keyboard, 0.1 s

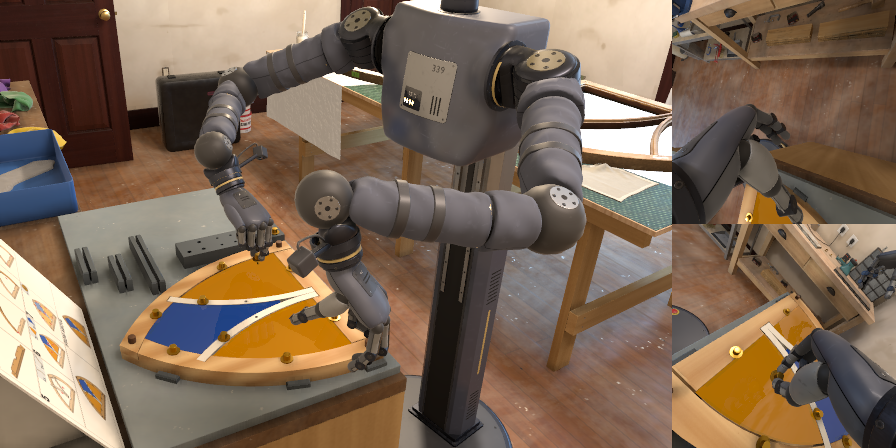R -135 655 1084, 3 100 -2, 70 -3 -71, 1, tips 15 35 124, 16 57 125, 7 44 64, -10 41 57, -22 41 52. L 23 561 674, -32 94 10, -90 -34 29, 84, tips 3 26 115, 21 -73 126, 2 -74 126, -10 -40 67, -22 -39 60. Base. Camera 761, 2 47 88, 100 -3 0

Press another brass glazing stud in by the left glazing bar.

R> d1 s28 e2 x1 L> x1
